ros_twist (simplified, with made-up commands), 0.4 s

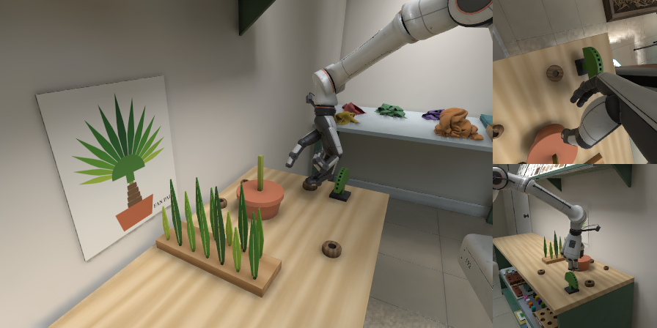R 542 -391 911, 58 35 -74, -74 -14 -65, 69, tips 21 21 177, 34 112 178, 9 113 178, -14 57 94, -30 56 85. Base. Camera 490 480 1315, 24 -88 -40, -96 -26 -1

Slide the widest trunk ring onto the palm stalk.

twist: {linear: {x: -0.015, y: -0.064, z: -0.035}, angular: {x: -0.44, y: 0.28, z: 0.48}}
gripper: {position: 0.069}
thumb: {thumb_x: 0.000, thumb_y: 0.000, thumb_z: 0.000}
index: {index_x: 0.000, index_y: 0.000, index_z: 0.000}
middle: {middle_x: 0.000, middle_y: 0.000, middle_z: 0.000}
ring: {ring_x: 0.000, ring_y: 0.000, ring_z: 0.000}
little: {little_x: 0.000, little_y: 0.000, little_z: 0.000}
cmd_vel: {linear: {x: 0.000, y: 0.000}, angular: {z: 0.000}}
